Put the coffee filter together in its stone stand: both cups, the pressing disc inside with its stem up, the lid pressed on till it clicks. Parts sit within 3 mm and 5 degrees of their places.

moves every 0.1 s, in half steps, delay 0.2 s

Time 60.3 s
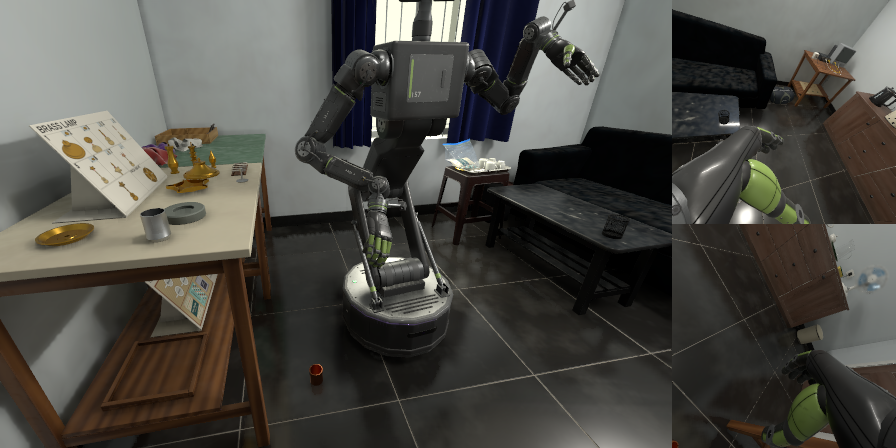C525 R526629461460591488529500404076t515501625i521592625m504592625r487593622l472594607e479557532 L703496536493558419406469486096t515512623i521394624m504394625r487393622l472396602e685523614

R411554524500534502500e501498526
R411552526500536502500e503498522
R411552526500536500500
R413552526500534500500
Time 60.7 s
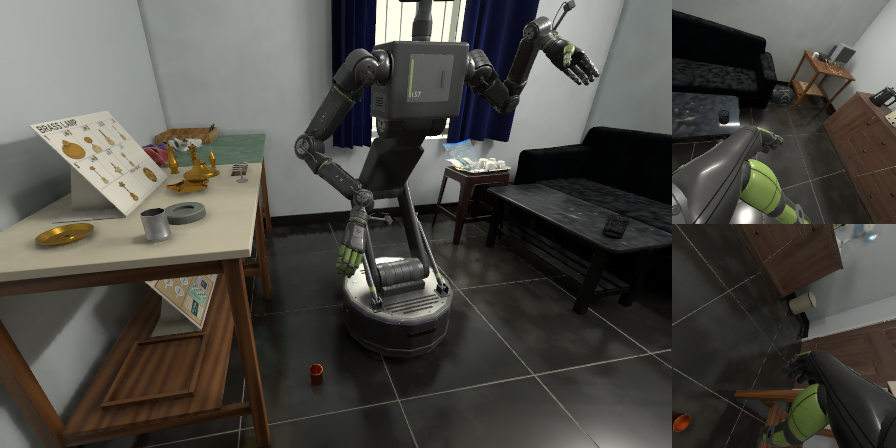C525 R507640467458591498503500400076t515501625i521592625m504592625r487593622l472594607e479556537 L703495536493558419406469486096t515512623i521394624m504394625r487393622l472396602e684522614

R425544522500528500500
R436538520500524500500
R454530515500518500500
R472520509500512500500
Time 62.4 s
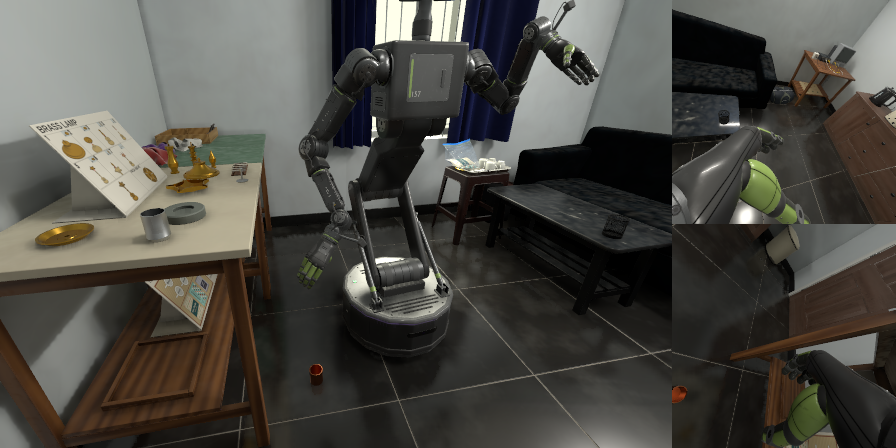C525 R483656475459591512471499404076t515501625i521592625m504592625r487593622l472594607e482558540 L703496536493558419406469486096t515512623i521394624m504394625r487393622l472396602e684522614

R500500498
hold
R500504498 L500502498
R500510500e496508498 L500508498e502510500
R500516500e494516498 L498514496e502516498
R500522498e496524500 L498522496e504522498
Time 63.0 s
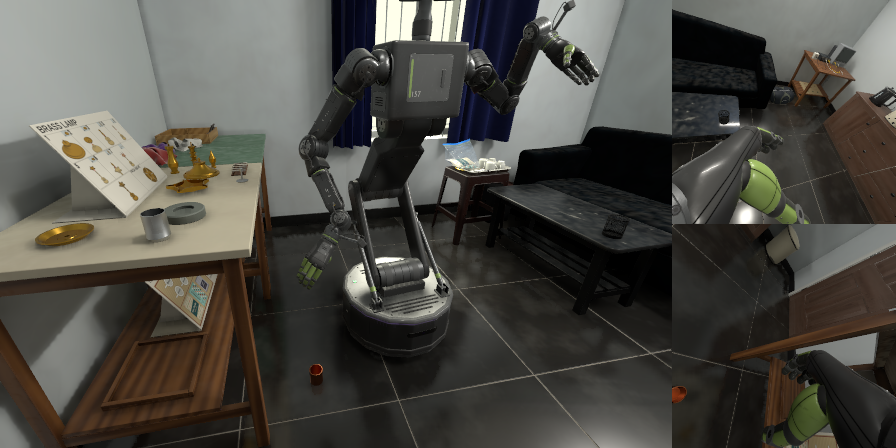C525 R483656474459591512471499404076t515501625i521592625m504592625r487593622l472594607e482559539 L703496536493558419406469486096t515512623i521394624m504394625r487393622l472396602e684523614

R500528498e500530500 L500526498e502528500
R500534498e500536500 L500534498e500536500
R500540498e500540500 L500540498e498542500
R500546500e502544500 L500546496e496546502
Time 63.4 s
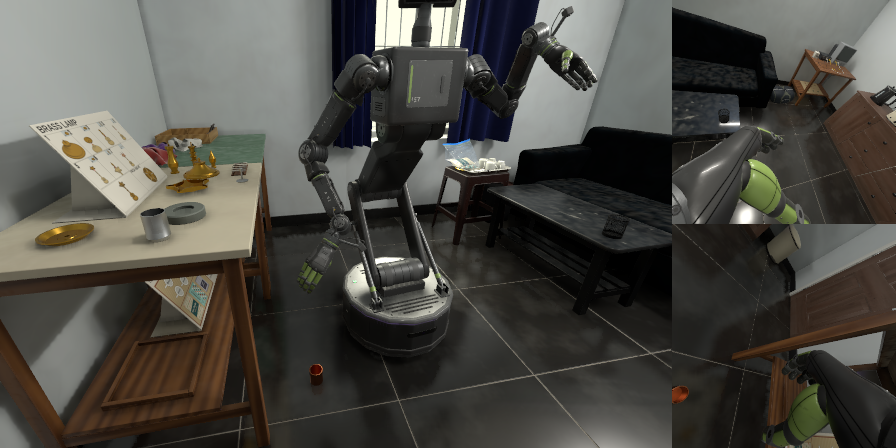C525 R483663475459591512471499404076t515501625i521592625m504592625r487593622l472594607e481565539 L703503536493558419406469486096t515512623i521394624m504394625r487393622l472396602e685530614

R500552500e506546498 L500550496e494550502
R500548498e506544498 L500548498e494548502
R500544498e504542500 L500542498e496544502
R500542500e500540500 L500540498e498542500
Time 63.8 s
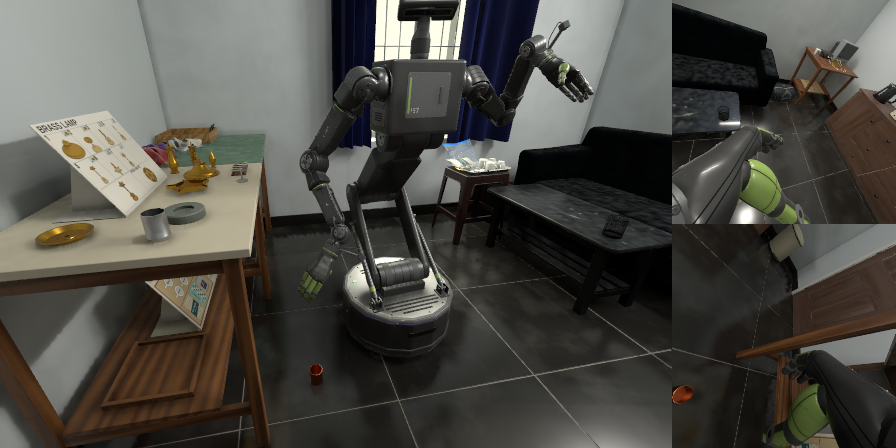C525 R483673474459591512471499404076t515501625i521592625m504592625r487593622l472594607e482575539 L703513536493558419406469486096t515512623i521394624m504394625r487393622l472396602e683540614

R500540500e498540500 L500538498e500540500
R498540498e498540502 L500540498e500542500
R498538498e498540502 L500538496e502540500
R500540500e498540502 L500538496e500540500
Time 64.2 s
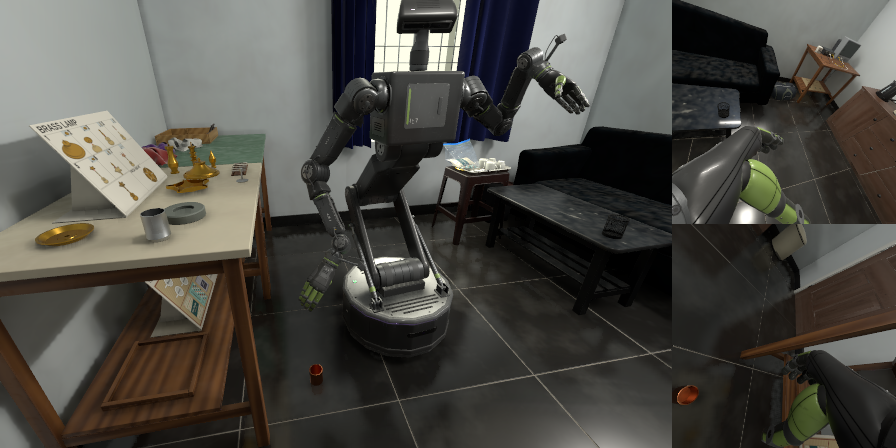C525 R483681475459591512471499404076t515501625i521592625m504592625r487593622l472594607e483584539 L703521536493558419406469486096t515512623i521394624m504394625r487393622l472396602e683549615

R500538500e498540502 L500538498e502540500
R500542500e498542502 L500540498e500544500
R500542500e500542500 L500542498e498544500
R500542498e500542500 L500542498e498544500
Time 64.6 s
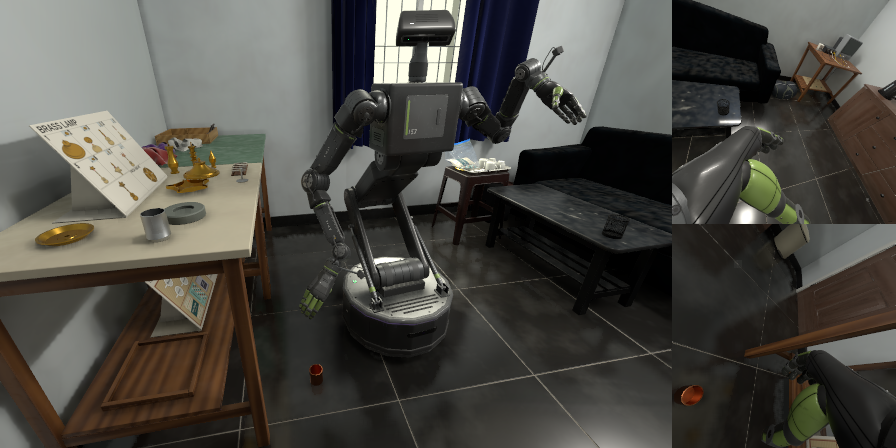C525 R483690475459591512471499404076t515501625i521592625m504592625r487593622l472594607e482593539 L703530536493558419406469486096t515512623i521394624m504394625r487393622l472396602e683558614

R500540498e498540500 L500538498e500542500
R500538498e498540502 L498536498e502540500
R500542500e500542500 L498542498e498542500
R500544500e500542500 L500542496e498544500
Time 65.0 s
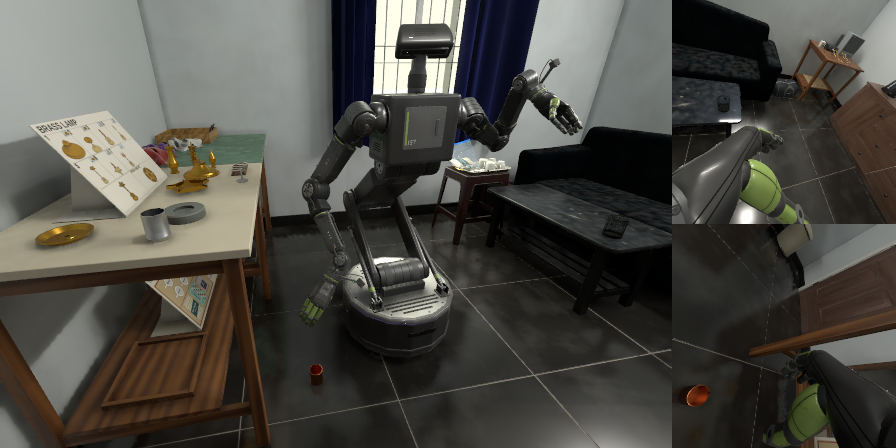C525 R483699474459591512471499404076t515501625i521592625m504592625r487593622l472594607e482602539 L703539536493558419406469486096t515512623i521394624m504394625r487393622l472396602e684567614

R500542498e500540500 L500540496e500542500
R500538498e498540502 L500538498e500540500
R500542500e500542502 L500542498e498544502
R500542500e500542502 L500542498e498544500
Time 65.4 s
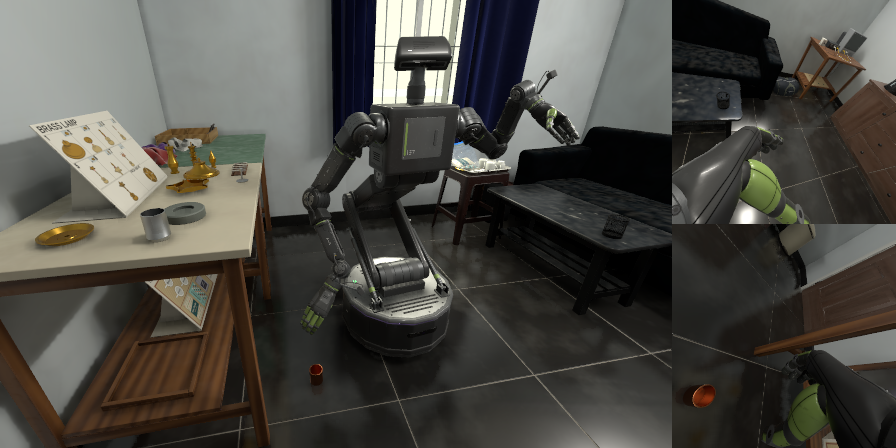C525 R483708474459591512471499404076t515501625i521592625m504592625r487593622l472594607e482611539 L703548536493558419406469486096t515512623i521394624m504394625r487393622l472396602e683576614

R500540500e500540502 L500540498e500542500
R500538498e498540500 L500538498e500540500
R500542500e500540500 L500540498e500542500
R500542500e500542500 L500540498e500542500
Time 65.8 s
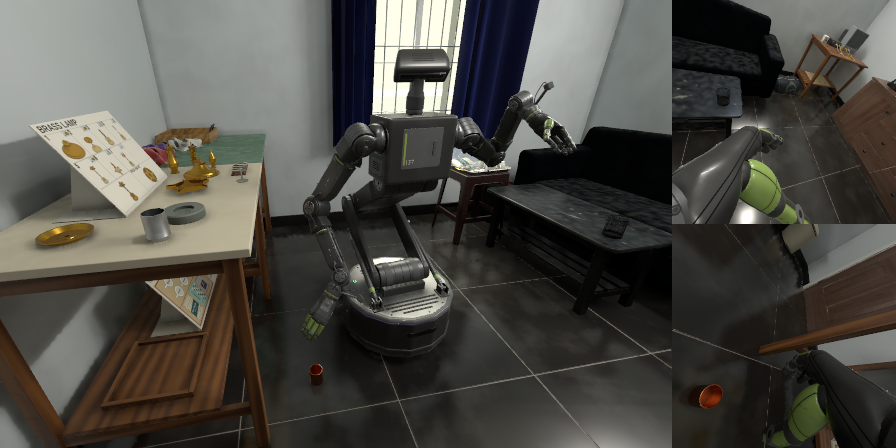C525 R483717475459591512471499404076t515501625i521592625m504592625r487593622l472594607e482620539 L703557536493558419406469486096t515512623i521394624m504394625r487393622l472396602e683585615

R500542500e500542502 L500540498e500542500
R498542498e500542500 L500542498e498544500
R500540500e498540500 L500540498e500542500
R500540500e498540500 L500538498e500540500
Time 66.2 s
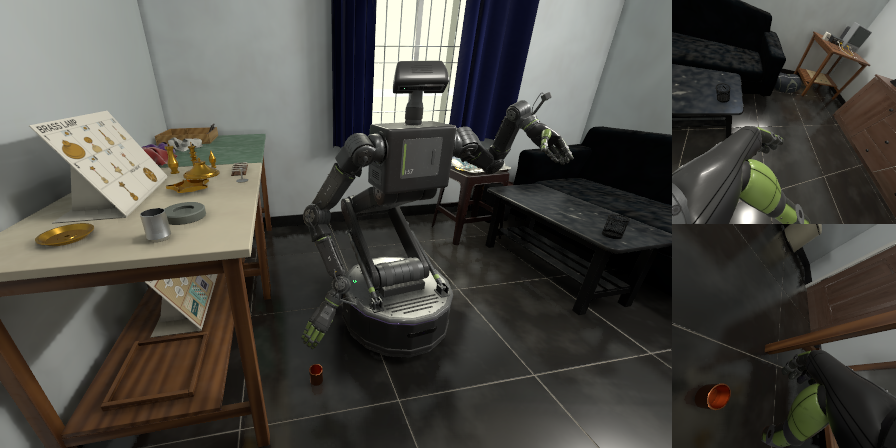C525 R483726474459591512471499404076t515501625i521592625m504592625r487593622l472594607e483629539 L703566536493558419406469486096t515512623i521394624m504394625r487393622l472396602e683594614

R500540500e498540502 L500538498e500540500
R500542498e500542500 L498540498e498542500
R500540500e500540502 L498540498e500542500
R500540500e500540502 L500540498e500542500
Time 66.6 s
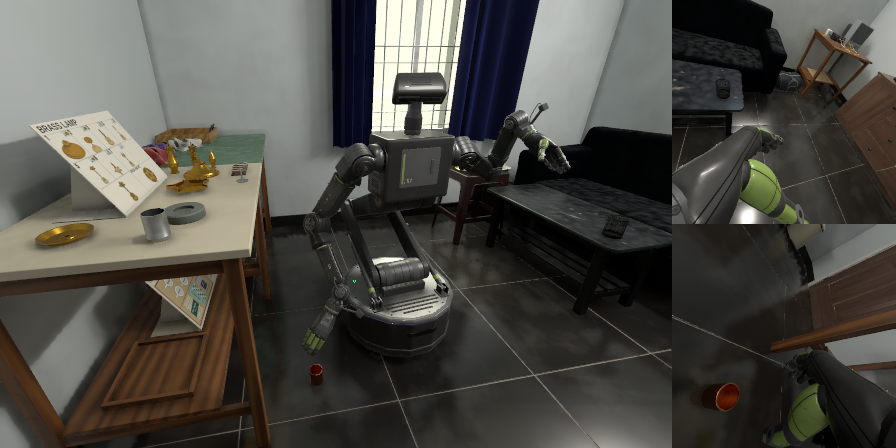C525 R483735474459591512471499404076t515501625i521592625m504592625r487593622l472594607e482638539 L703575536493558419406469486096t515512623i521394624m504394625r487393622l472396602e683602614

R500540500e500540500 L500540498e500542500
R500540498e498540500 L500538498e500540500
R500540500e498540500 L500538498e500540500
R500540500e498540502 L500540498e500542500
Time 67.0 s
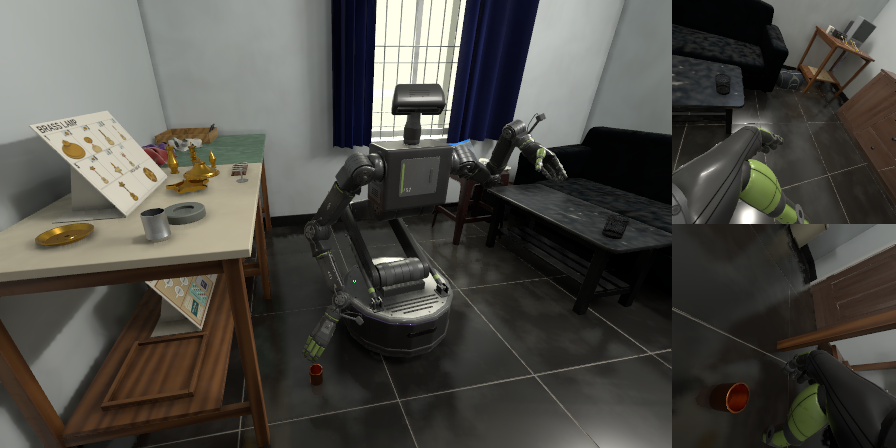C525 R483745474459591512471499404076t515501625i521592625m504592625r487593622l472594607e482646539 L703585536493558419406469486096t515512623i521394624m504394625r487393622l472396602e683611614

R500538500e498540502 L500538498e502540498
R500532500e494536504 L500530498e506534498
R500524500e492530504 L500524498e508528496
R500518498e496522502 L500518498e504522498
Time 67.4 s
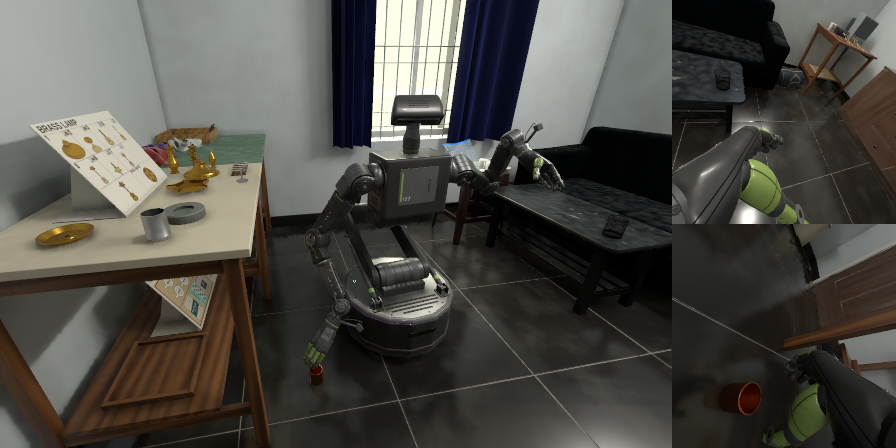C525 R483752475459591512471499404076t515501625i521592625m504592625r487593622l472594607e482655539 L703592536493558419406469486096t515512623i521394624m504394625r487393622l472396602e684619614

R500514498e500514500 L500512498e500514500
hold
hold
hold
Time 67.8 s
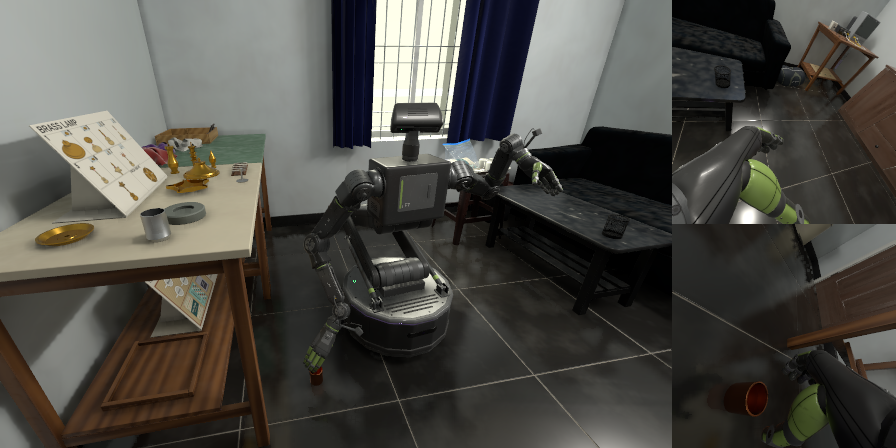C525 R483756474459591512471499404076t515501625i521592625m504592625r487593622l472594607e481658539 L703595536493558419406469486096t515512623i521394624m504394625r487393622l472396602e685622614

hold
R498520500t500502500i500498500m500499500r500499500l500499500
R496540500502500498500t500507501i500495501m500498500
R496554500t500503500i500497500m500499500
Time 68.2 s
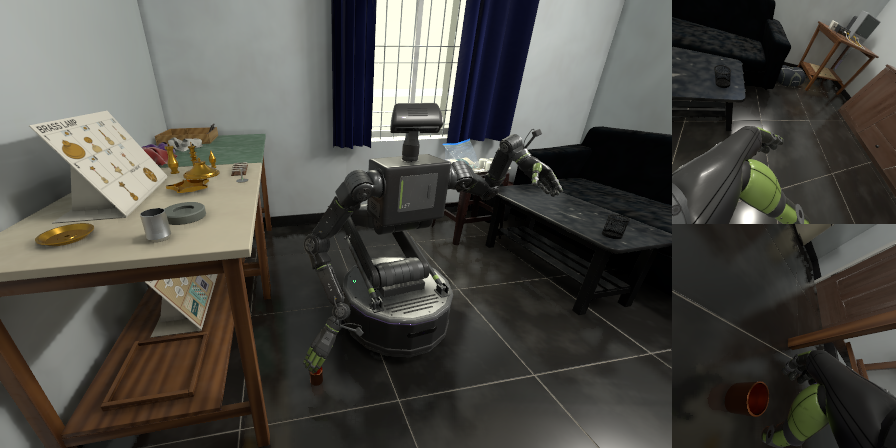C525 R483757474459591512471499404076t515501625i521592625m504592625r487593622l473593608e482659539 L703595536493558419406469486096t515512623i521394624m504394625r487393622l472396602e685622614

R494558500t500499500i500501500
R498548500t500497499i500502500
R500534500
R500522500
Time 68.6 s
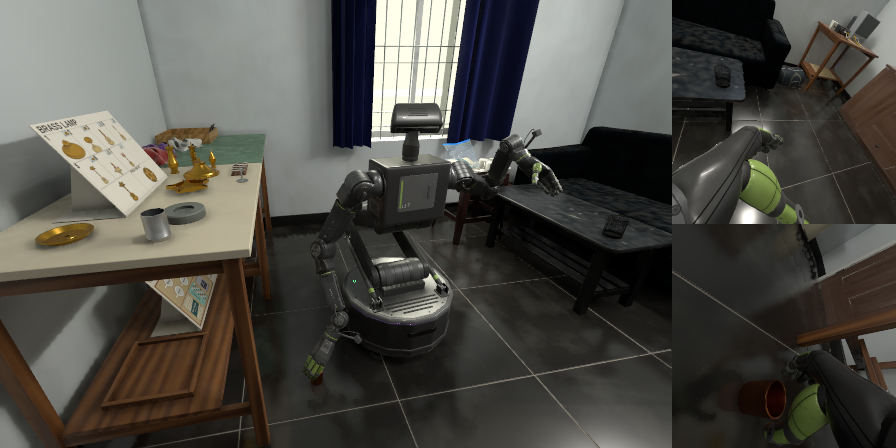C525 R482769474460591513471501404073t515503625i521590625m504591625r487592622l472593608e490663534 L703595536493558419406469486096t515512623i521394624m504394625r487393622l472396602e685622614

R500514500
hold
R500502500
hold
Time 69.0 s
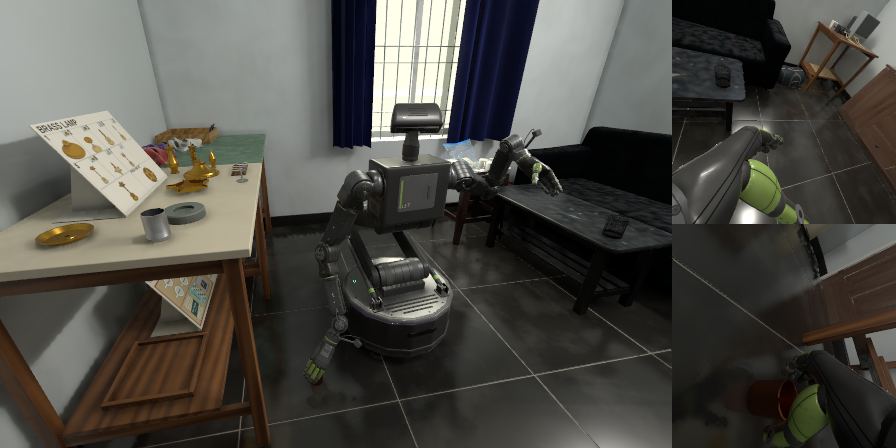C525 R482772474460591512471500404073t515503624i521591626m504591625r487592622l472593608e493665532 L703595536493558419406469486096t515512623i521394624m504394625r487393622l472396602e685622614

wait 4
R498500498t500506500i500496500m500495500r500495500l500490502
hold
R498500498t500506500i500496500m500495500r500495500l500492501
Rt500505500i500496500m500495500r500495500l500495500
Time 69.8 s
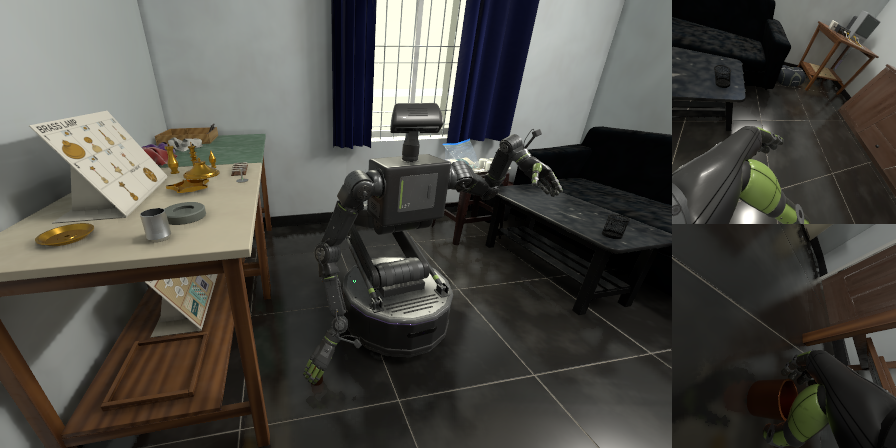C525 R482772474460591512471500404065t515507624i521587626m504587625r487588622l472584609e493665532 L703595536493558419406469486096t515512623i521394624m504394625r487393622l472396602e685622614

Rt500505500i500496500m500495500r500495500l500496500
Rt500505500i500496500m500495500r500495500l500495500
Rt500505500i500496500m500495500r500495500l500495500
Rt500504500i500495500m500495500r500495500l500495500
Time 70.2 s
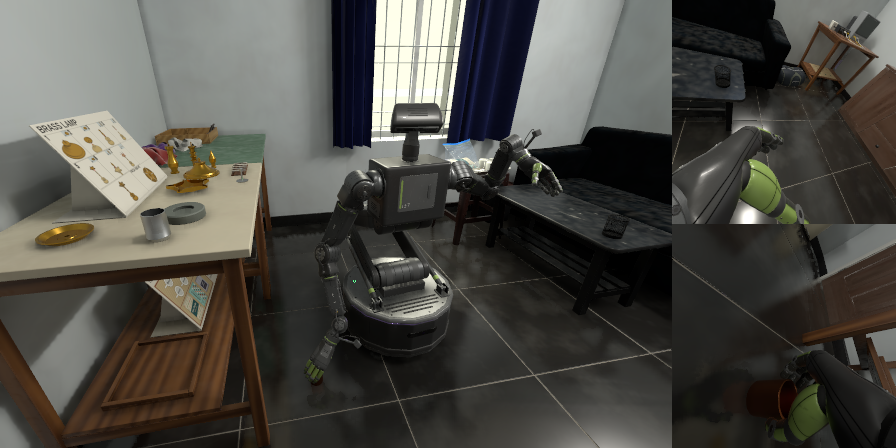C525 R481772474460591512471500404056t515512624i521583626m504582625r487582622l472579609e493665532 L703595536493558419406469486096t515512623i521394624m504394625r487393622l472396602e685622614

Rt500504500i500495500m500495500r500495500l500495500
Rt500499500i500499500m499500500r500495500l500495500
Rt500508499i500497499m500499499l500502500
Rt501516498i500494499m500497499
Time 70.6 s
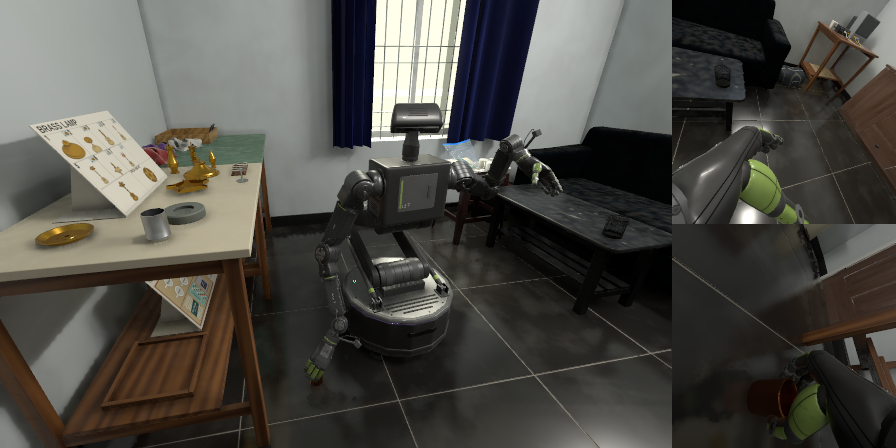C525 R481772474460591512471500404052t515513624i521580626m504579626r487576622l472572609e493665532 L703596536493558419406469486096t515512623i521394624m504394625r487393622l472396602e685622614

Rt501522497i499490499m500494499
Rt501520497
R500498498t501520497i499487499m500492499r500498500l500499500
R500494500i500486498m500491498e498494498 L500494498e500496500
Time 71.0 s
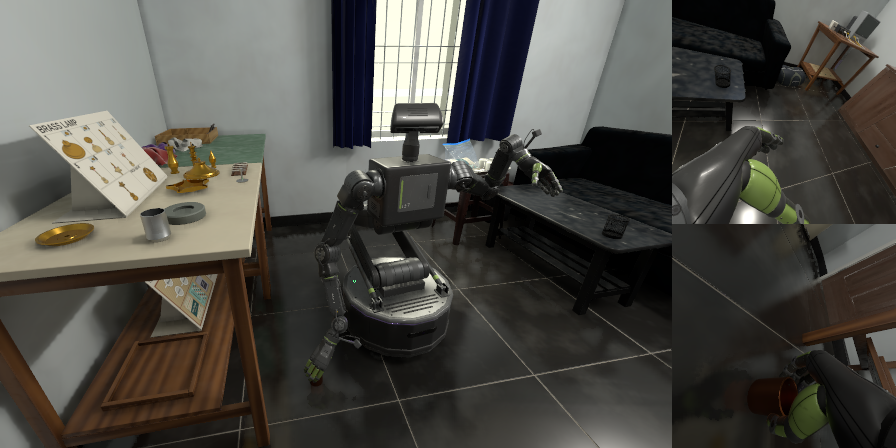C525 R481772474460591512471500404048t515517624i521581626m504580626r487575622l472576609e493665532 L703596536493558419406469486096t515512623i521394624m504394625r487393622l472396602e685622614

R498486500e498486498 L500486498e500488500
R500480500i500487498e500480498 L498480498e498480500
R500474498e502474500 L498474498e498476502
R500468500e502468500 L500468498e498470500
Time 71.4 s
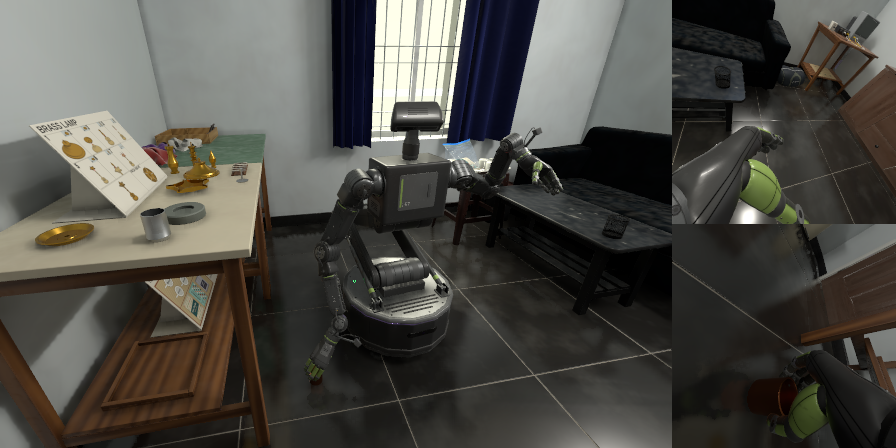C525 R481769474460591512471500404048t515516624i521579625m504579625r487573622l472575609e492662532 L703592536493558419406469486096t515512623i521394624m504394625r487393622l472396602e685620614

R500462500e500462500 L500462498e498464500
R500456500e498458502 L500456498e500458500
R500450500e494454504 L500450498e504452498
R500446500e490452506 L500444498e508448496
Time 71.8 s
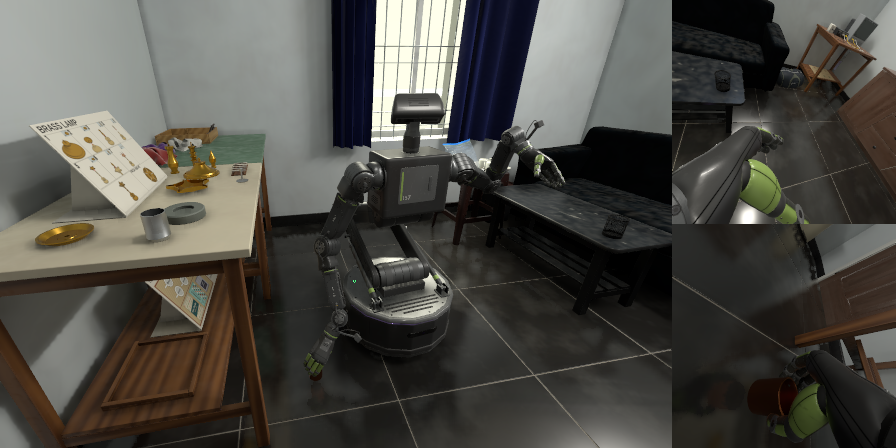C525 R481761474460591512471500404048t515516625i521579625m504579625r487573622l472575609e492654532 L703585536493558419406469486096t515512623i521394624m504394625r487393622l472396602e685612614

R500448498e492454504 L500448498e506452498
R500456500e498458502 L500456498e500458500
R500460500e502460500 L500458498e498460502
R500460500e502460500 L500458498e498460502
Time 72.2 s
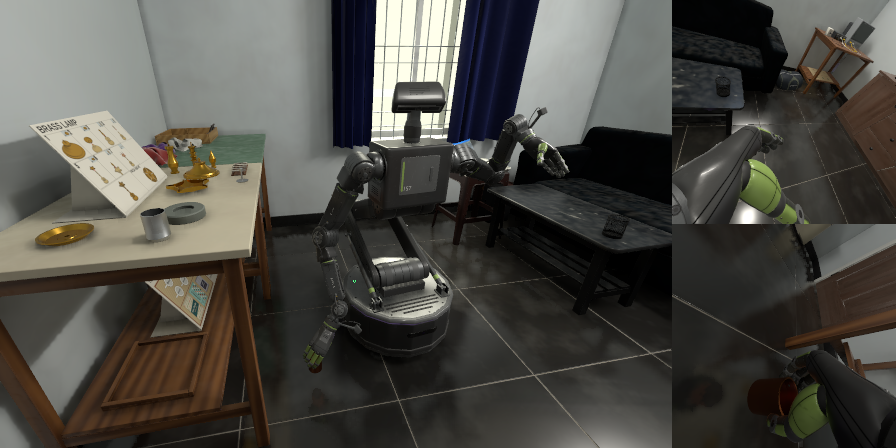C525 R481750474460591512471500404048t515516625i521579625m504579625r487573622l472575609e491644533 L703574536493558419406469486096t515512623i521394624m504394625r487393622l472396602e686601613

R500458500e500458500 L500458498e500460500
R500456500e500458500 L500456498e500460500
R500456500e500456500 L500454498e500458500
R500454500e500456500 L498454498e500456500
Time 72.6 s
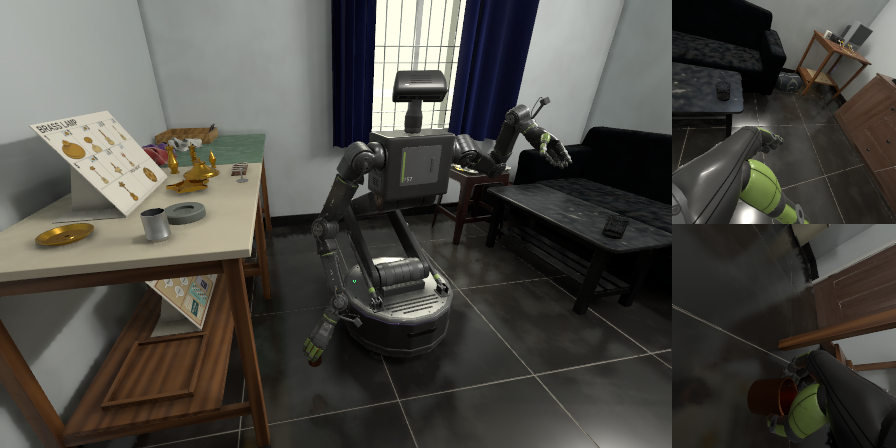C525 R481741474460591512471500404048t515516625i521579625m504579625r487573622l472575609e491635533 L703565536493558419406469486096t515512623i521394624m504394625r487393622l472396602e686592613

R500454500e498456500 L498454498e500456500
R500456498e500458500 L500456498e498458500
R500460500e502460498 L500458496e498460502
R500458500e500458500 L500456496e500458500
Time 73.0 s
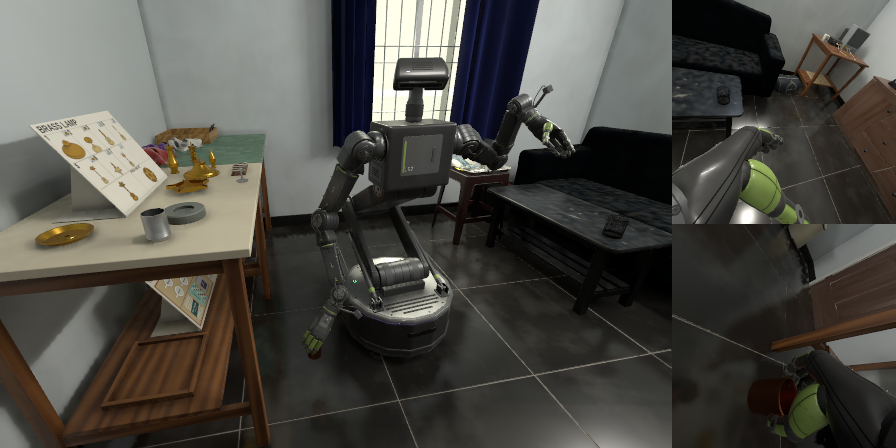C525 R481731474460591512471500404048t515516625i521579625m504579625r487573622l472575609e491625533 L703554536493558419406469486096t515512623i521394624m504394625r487393622l472396602e686583613

R500458500e500458500 L500456498e498458500
R500458498e502458498 L500458498e498460502
R500456498e500458500 L500456498e498460500
R500456500e500458500 L500456498e498458500
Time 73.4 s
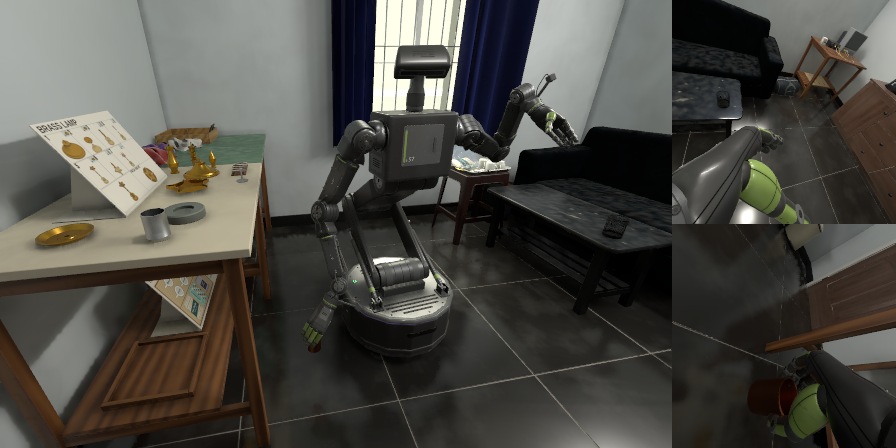C525 R481723474460591512471500404048t515516625i521579625m504579625r487573622l472575609e491616533 L703546536493558419406469486096t515512623i521394624m504394625r487393622l472396602e686573613

R500456500e498456500 L500454498e500458500
R500458500e500458500 L498458498e498458502
R500456498t500520496m501492499e498458502 L498456498e500458500
R500458500e500460502 L500458498e500460500
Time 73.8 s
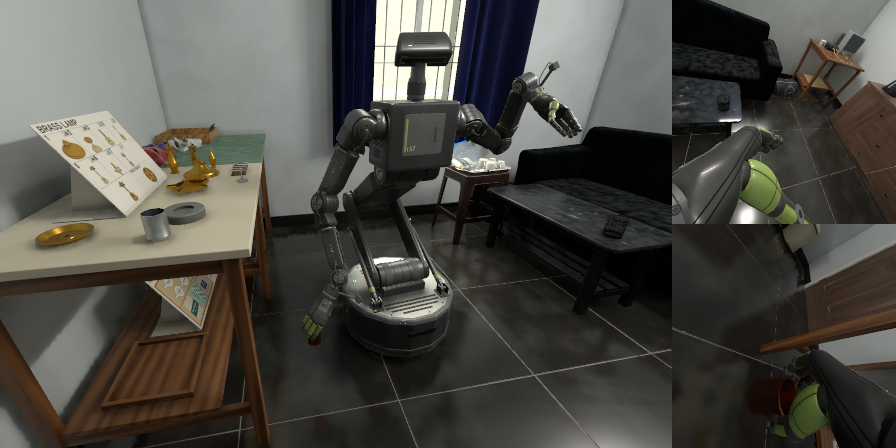C525 R481713474460591512471500404048t515516625i521579625m504579625r487573622l472575609e491607533 L703537536493558419406469486096t515512623i521394624m504394625r487393622l472396602e686564613

R500460500e500460500 L500458498e498462500
R500458500e500458500 L500458498e500460500
R500456498e498458500 L500456498e500458500
R498458498e500458498 L500458496e498460500
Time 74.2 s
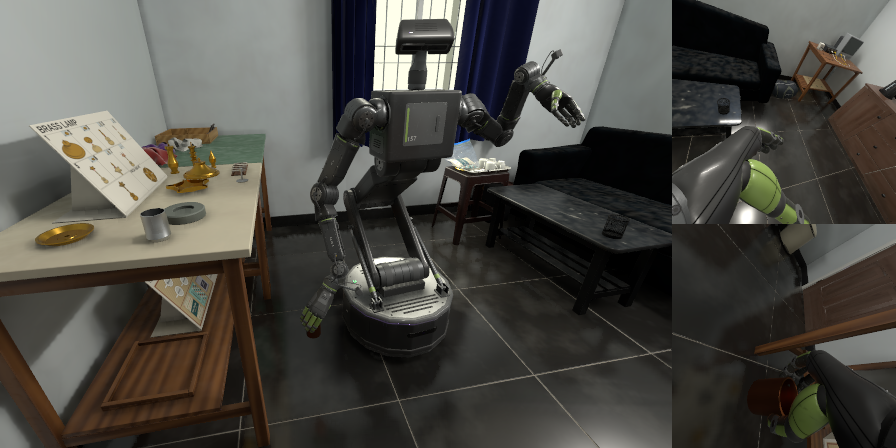C525 R482704474460591512471500404048t514516624i522579625m504579626r487573622l472575609e491598533 L703528536493558419406469486096t515512623i521394624m504394625r487393622l472396602e686555613

R500458500e500458500 L500456496e500458500
R500456500e500458500 L500456498e500458500
R500458500e502458500 L500456498e498458502
R500458498e502458498 L498456498e498458502
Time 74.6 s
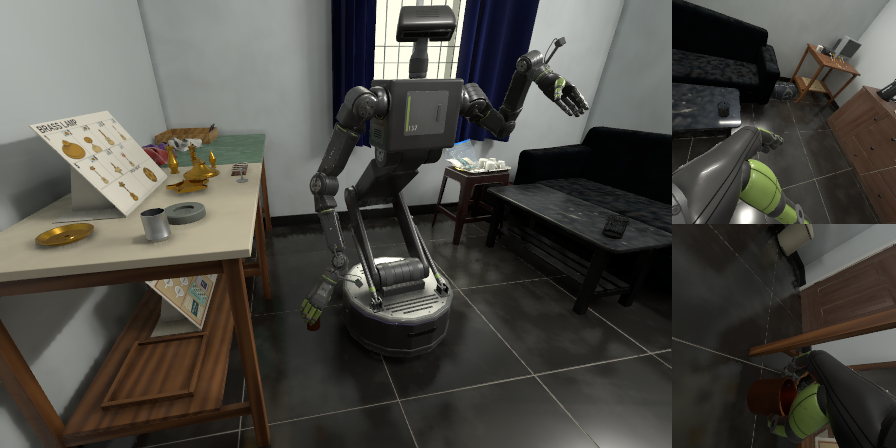C525 R481694474460591512471500404048t514516624i522579625m504579626r487573622l472575609e491589533 L703518536493558419406469486096t515512623i521394624m504394625r487393622l472396602e686546613

R502458498e502458500 L498458498e498458500
R500456498e498458500 L500456498e500458500
R500456500e498458502 L500456498e500458500
R498456500e498458502 L500456498e500458500
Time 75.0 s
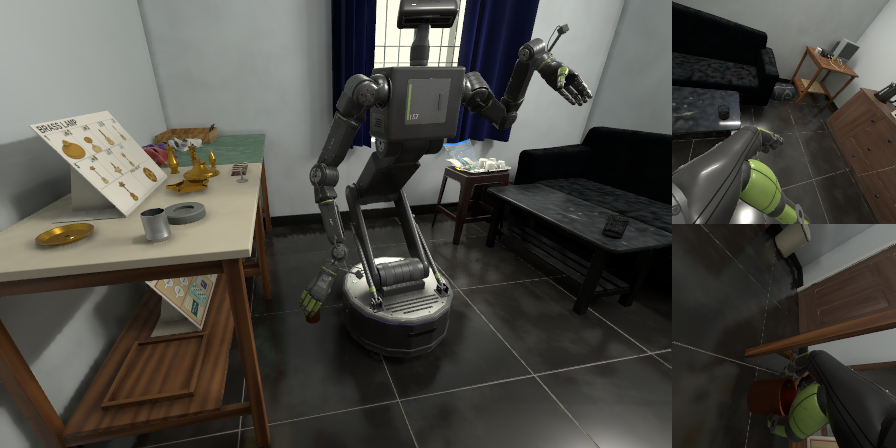C525 R482686474460591512471500404048t514516624i522579625m504579626r487573622l472575609e491580533 L703510536493558419406469486096t515512623i521394624m504394625r487393622l472396602e686537613

R498458500t502520496i499488498e500458500 L500458496e500460500
R500460498e504458496 L500460496e496462502
R500466498e510460492 L498464498e492464504
R502472500e510466492 L498470498e492470504
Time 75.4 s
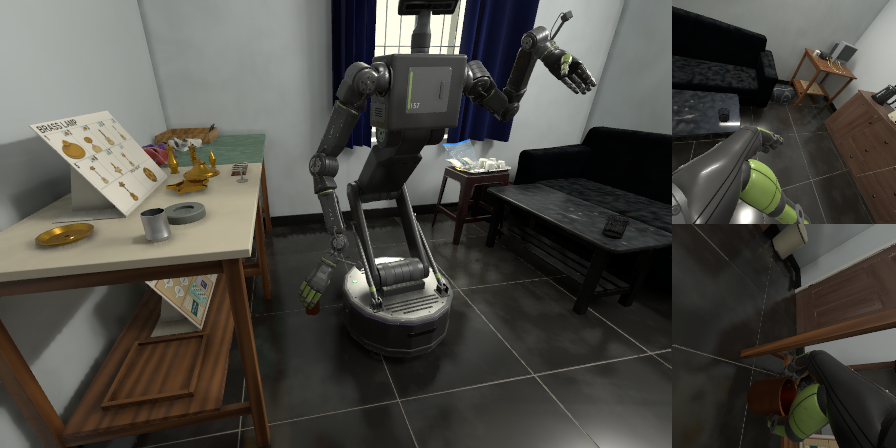C525 R481676474460591512471500404048t515516624i521579625m504579626r487573622l472575609e491570533 L703500536493558419406469486096t515512623i521394624m504394625r487393622l472396602e686528613

R500478500e504476496 L500478498e496478502
R500484498e500486500 L500484498e500486500
R500490498e500494502 Le502492500
Re498498502
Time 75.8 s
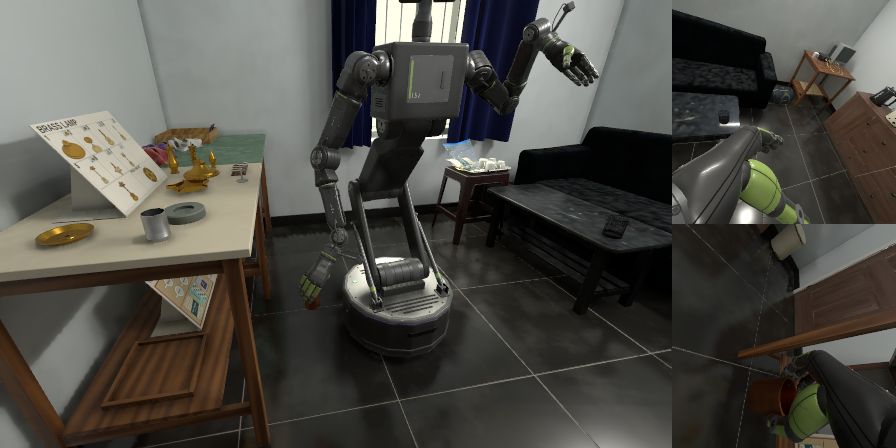C525 R481672474460591512471500404048t515516624i521579625m504579626r487573622l472575609e493565532 L703496536493558419406469486096t515512623i521394624m504394625r487393622l472396602e684523614

hold
hold
hold
R500482500
R500462498
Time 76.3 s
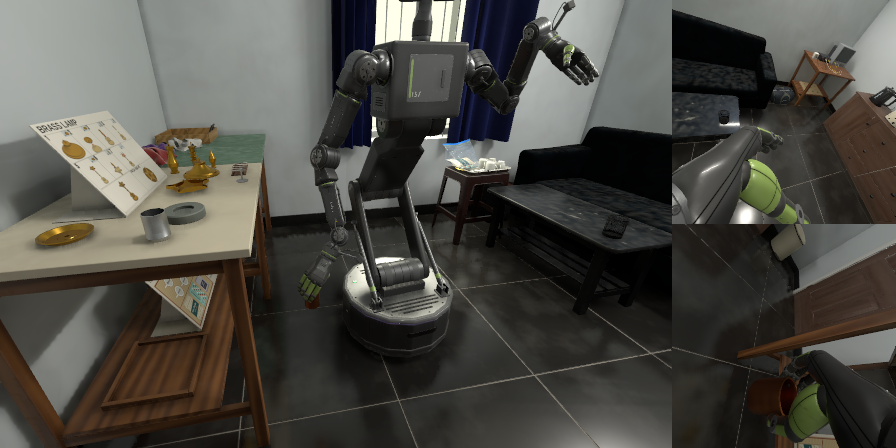C525 R481672474460591512471500404048t515516624i521579625m504579626r487573622l472575609e493565532 L703496536493558419406469486096t515512623i521394624m504394625r487393622l472396602e685523614

R498448498
R500442498
R500436496
R500432494
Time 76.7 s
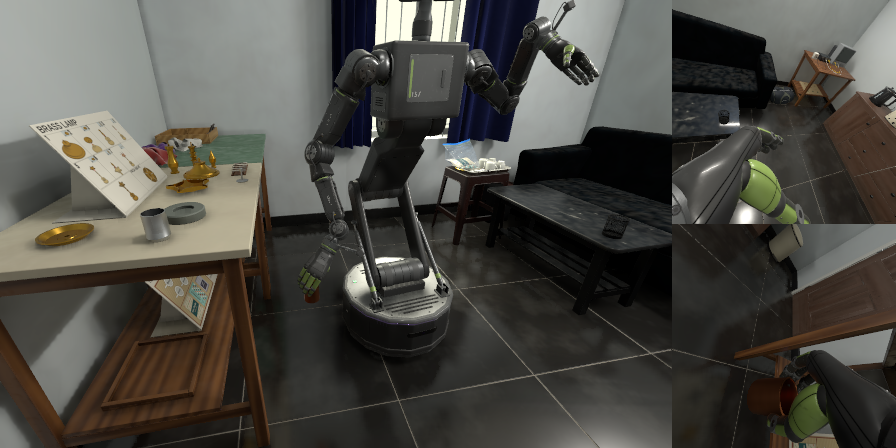C525 R482662474460591512471500404048t515516624i521579625m504579626r487573622l472575609e485561537 L703496536493558419406469486096t515512623i521394624m504394625r487393622l472396602e685523614

R502428496e454468513
R502426494e454466509
R504428492500498500500e460468507
R504426492e462468505
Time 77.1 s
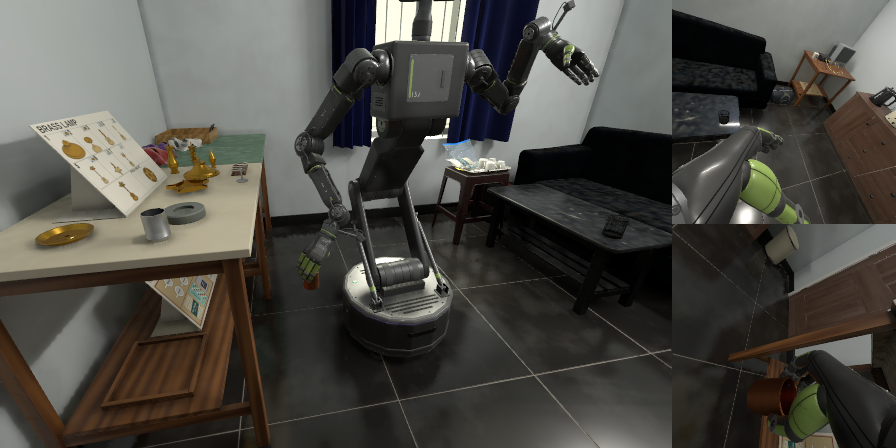C525 R482647473460591512471500404048t515516624i521579625m504579626r487573622l472575609e475554541 L703496536493558419406469486096t515512623i521394624m504394625r487393622l472396602e685523614

R504424490502498500500
R504422488502498500500
R506422486500496502500
R508420486500496502500
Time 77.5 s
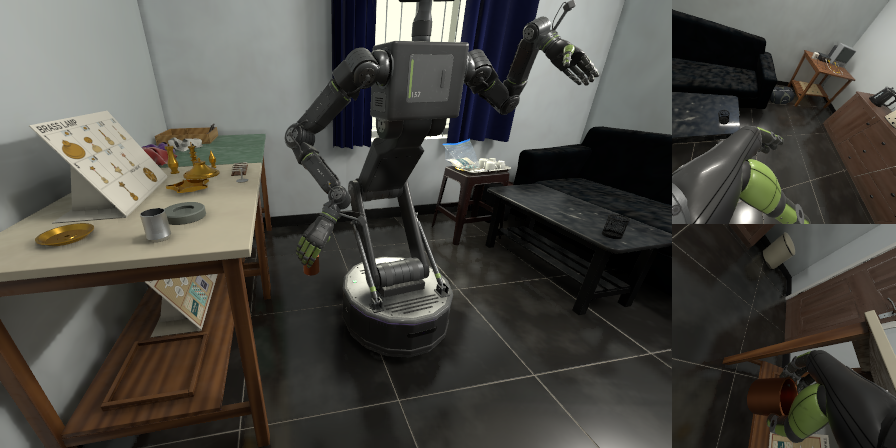C525 R483628471460591511473500404048t515516624i521579625m504579626r487573622l472575609e468547541 L703496536493558419406469486096t515512623i521394624m504394625r487393622l472396602e685523614

R508420484500496500500e470464485
R510418480500494500500
R513416474502494500500
R515418472502492500500
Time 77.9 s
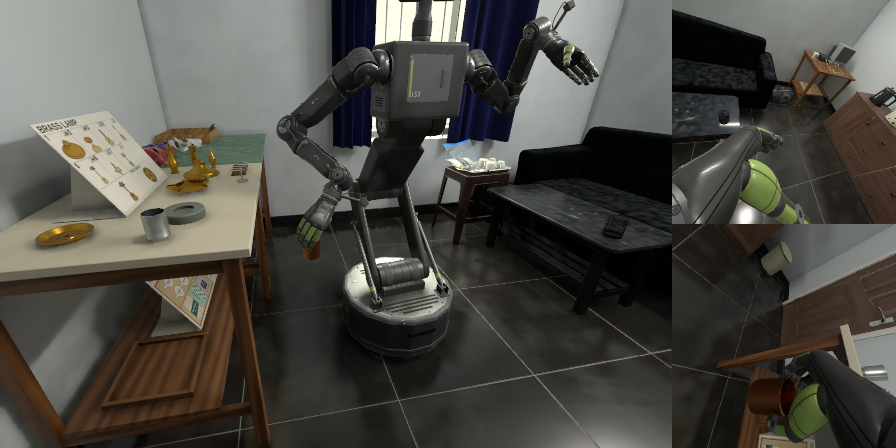C525 R485613468459591510477500403048t515516624i521579625m504579626r487573622l472575609e461539539 L703496536493558419406469486096t515512623i521394624m504394625r487393622l472396602e685523614

R517418466500490500500
R521420461500490500500e483474458
R527420453500488500500
R531424445500484500500
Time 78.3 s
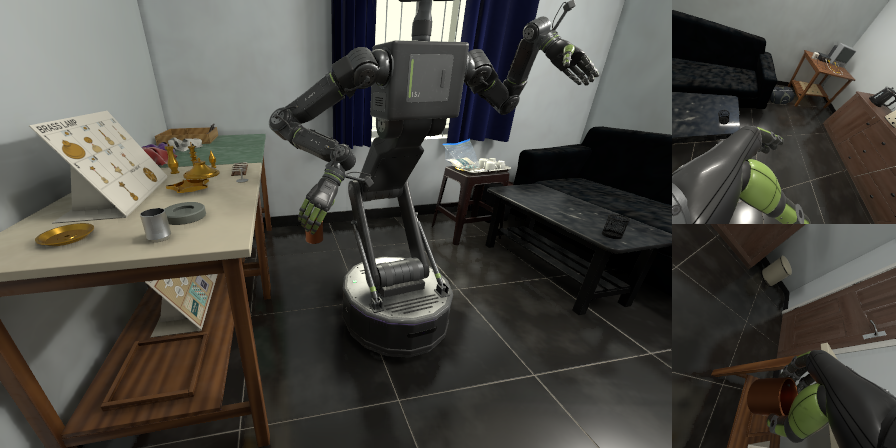C525 R489595461459591507483500401048t515516624i521579625m504579626r487573622l472575609e457534532 L703496536493558419406469486096t515512623i521394624m504394625r487393622l472396602e685523614

R536432435500482500500
R544438429500478500500
R552442427500474500500
R560444431500472500500
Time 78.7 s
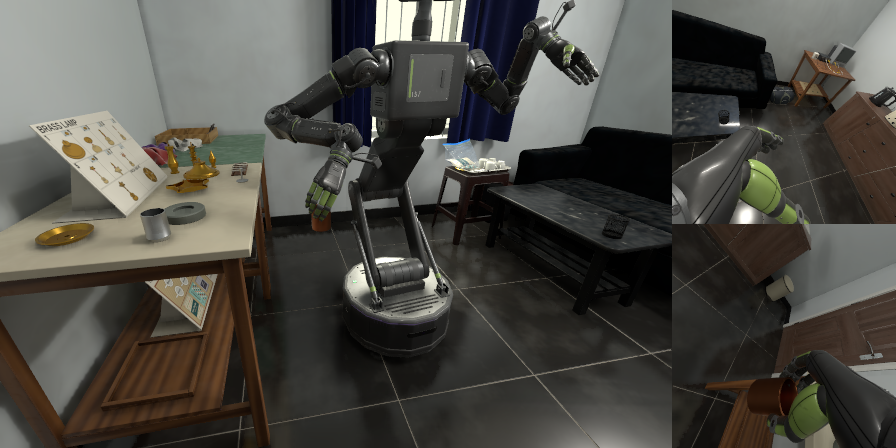C525 R496581448458591501497500400048t515516624i521579625m504579626r487573622l472575609e457532520 L703496536493558419406469486096t515512623i521394624m504394625r487393622l472396602e685523614

R569448438500470500500
R575450446500468500500
R581452454500466498500
R585454462500464498500
